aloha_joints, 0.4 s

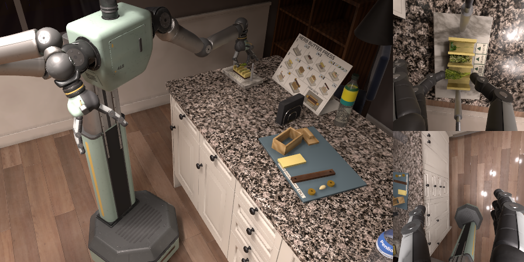R joints 40 114 -5 139 -75 26 -104, 380 -384 451, 43 8 -90, -38 -89 -26, 126, tips 0 -75 145, 23 74 147, 0 74 147, -23 74 147. L joints 15 45 80 51 15 -100 -31, 195 844 89, 17 -7 -98, -39 -92 0, 46, tips 0 31 145, 23 -95 135, 0 -32 146, -23 -95 135. Torso joints 923. Base. Camera 1122 -934 1187, -45 63 -63, 81 58 1
[0.256, 0.778, 1.398, 0.885, 0.270, -1.738, -0.539, 0.36, 0.000, 0.031, 0.145, 0.023, -0.095, 0.135, 0.000, -0.032, 0.146, -0.023, -0.095, 0.135, 0.697, 1.990, -0.092, 2.423, -1.301, 0.453, -1.817, 1.00, 0.000, -0.075, 0.145, 0.023, 0.074, 0.147, 0.000, 0.074, 0.147, -0.023, 0.074, 0.147, 0.923, 0.000, 0.000, 0.000]

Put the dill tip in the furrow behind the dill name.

[0.253, 0.772, 1.399, 0.893, 0.271, -1.738, -0.540, 0.25, 0.000, 0.030, 0.144, 0.023, -0.095, 0.135, 0.000, -0.030, 0.146, -0.023, -0.095, 0.135, 0.694, 1.990, -0.090, 2.423, -1.301, 0.452, -1.817, 1.00, 0.000, -0.075, 0.145, 0.023, 0.074, 0.147, 0.000, 0.074, 0.147, -0.023, 0.074, 0.147, 0.923, 0.000, 0.000, 0.000]
